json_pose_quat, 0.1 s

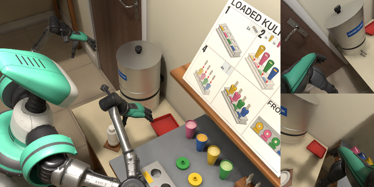R 496 -112 840, 1 0 -100, 100 0 1, 96, tips 15 -12 123, 21 106 124, 4 106 125, -13 107 122, -28 104 102. L 456 384 877, 0 0 -100, -100 0 0, 96, tips 15 12 123, 21 -106 124, 4 -106 125, -13 -107 122, -28 -104 102. Base. Camera 147 -865 1887, 31 61 -73, 88 -47 -2
{"right": {"position": [0.496, -0.112, 0.840], "rotation": [0.001, 0.707, 0.707, 0.002], "gripper": 0.096, "thumb": [0.015, -0.012, 0.123], "index": [0.021, 0.106, 0.124], "middle": [0.004, 0.106, 0.125], "ring": [-0.013, 0.107, 0.122], "little": [-0.028, 0.104, 0.102]}, "left": {"position": [0.456, 0.384, 0.877], "rotation": [0.002, -0.707, 0.707, -0.001], "gripper": 0.096, "thumb": [0.015, 0.012, 0.123], "index": [0.021, -0.106, 0.124], "middle": [0.004, -0.106, 0.125], "ring": [-0.013, -0.107, 0.122], "little": [-0.028, -0.104, 0.102]}, "base": [0.000, 0.000, 0.000]}

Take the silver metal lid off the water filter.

{"right": {"position": [0.497, -0.112, 0.839], "rotation": [0.000, 0.707, 0.707, 0.001]}, "left": {"position": [0.457, 0.384, 0.875], "rotation": [0.001, -0.707, 0.707, 0.000]}}
